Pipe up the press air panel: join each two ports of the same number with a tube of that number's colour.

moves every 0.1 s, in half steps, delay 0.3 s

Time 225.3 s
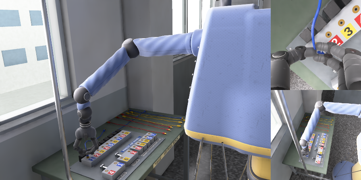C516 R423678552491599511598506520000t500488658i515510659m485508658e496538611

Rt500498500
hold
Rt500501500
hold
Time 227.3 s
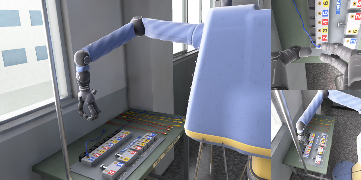C516 R427632573500600504573502432020t500478659i515521660m485521660e512507628

R502494568495570506500e540496536
R502494568498570507500e542518539
R505498570498570507500e545530543
R505500572498570507500e543528539
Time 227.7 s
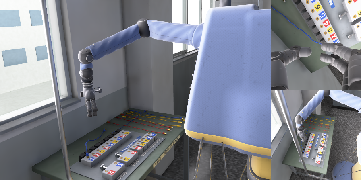C516 R427632590498600499527500404020t500478659i515521660m485521660e521509637

R504496572498572507500e542524535
R507498569498570507500e539526532
R507496569500570508500e536520527
R506496567502568508500
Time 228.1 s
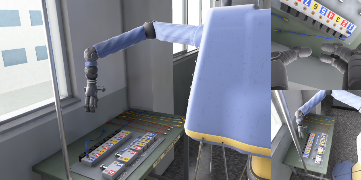C516 R428632606493600500473498404020t500478659i515521660m485521660e531514646

R507496569504570507500
R506496567504570507500
R508498567506570506500
R508498567506570505500e503512503
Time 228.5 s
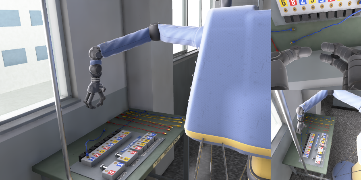C516 R429632623488599506427495432020t500478659i515521660m485521660e539517651

R506498565508570504500e492490494
R508502565509570503500e484484488
R508518560512566505500e479506488
R507544556514560506500e472530486
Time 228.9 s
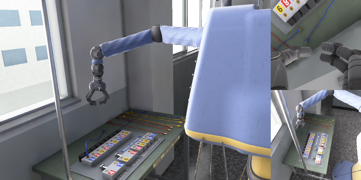C516 R430632639490598516402493480020t500478659i515521660m485521660e541518653

R507568548518550505500
R507584536520540502500
R505590524520530502500
R504590520520524502500e457562469
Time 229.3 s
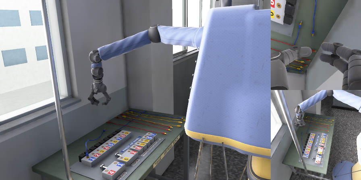C516 R432642653496596528404489525020t500478659i515521660m485521660e535522650

R503590518519522500500e453564462
R503588518518522498500e448570453
R505590517518522498500e446576448
R503590516518520498500e449580443
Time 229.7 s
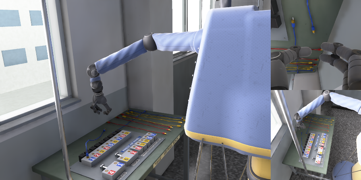C516 R432662659503591541411483543020t500478659i515521660m485521660e526535643

R504580513516518499500e453578443
R503554510512514498500
R503532503508508500500
hold
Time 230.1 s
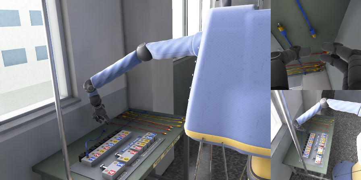C516 R433682664512586550420478556020t500478659i515521660m485521660e516551632

hold
R501498497
hold
R501506496
